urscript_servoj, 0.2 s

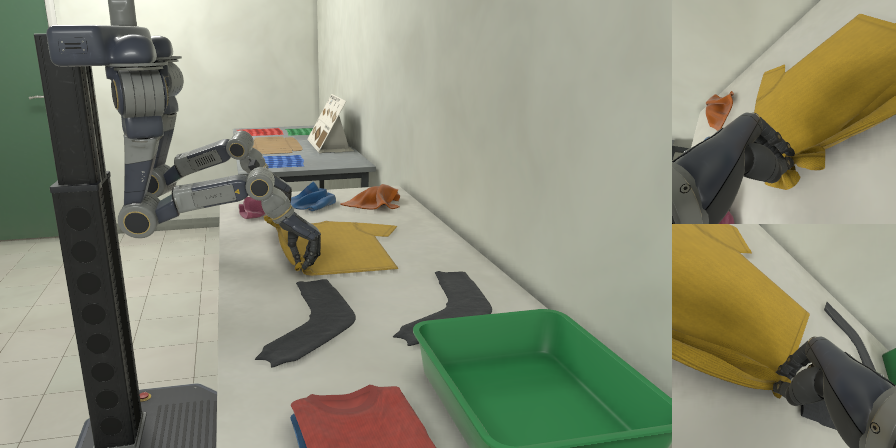R joints 72 -12 -67 105 -7 -67 -8, 429 -177 832, -7 0 -100, 100 0 -7, 0, tips 15 36 125, 22 52 126, 6 52 125, -12 47 122, -28 49 109. L joints -20 -5 -4 114 -16 -80 27, 391 111 873, -7 0 -100, -99 -8 7, 0, tips 14 -38 124, 22 -50 125, 3 -47 124, -12 -47 122, -28 -84 110. Torso joints 648. Base. Camera 276 -1543 1377, 16 94 -31, 98 -18 -1
servoj([1.2530, -0.2086, -1.1615, 1.8308, -0.1161, -1.1757, -0.1372]) # right
rq_move(254) # right
set_thumb([0.015, 0.036, 0.125]) # right
set_index([0.022, 0.052, 0.126]) # right
set_middle([0.006, 0.052, 0.125]) # right
set_ring([-0.012, 0.047, 0.122]) # right
set_little([-0.028, 0.049, 0.109]) # right
servoj([-0.3429, -0.0878, -0.0701, 1.9919, -0.2757, -1.3964, 0.4643]) # left
rq_move(255) # left
set_thumb([0.014, -0.038, 0.124]) # left
set_index([0.022, -0.050, 0.125]) # left
set_middle([0.003, -0.047, 0.124]) # left
set_ring([-0.012, -0.047, 0.122]) # left
set_little([-0.028, -0.084, 0.110]) # left
set_torso([0.648])
set_base([0.000, 0.000, 0.0000])

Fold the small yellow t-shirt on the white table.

servoj([1.2932, -0.0891, -1.2935, 1.8188, -0.0789, -1.2491, -0.0160]) # right
rq_move(255) # right
set_thumb([0.022, 0.081, 0.099]) # right
set_index([0.018, 0.026, 0.113]) # right
set_middle([0.005, 0.039, 0.118]) # right
set_ring([-0.012, 0.048, 0.122]) # right
servoj([-0.3120, 0.0173, -0.0361, 1.9299, -0.1956, -1.4290, 0.3299]) # left
set_thumb([0.021, -0.078, 0.100]) # left
set_index([0.018, -0.025, 0.112]) # left
set_middle([0.005, -0.038, 0.118]) # left
set_ring([-0.012, -0.048, 0.122]) # left
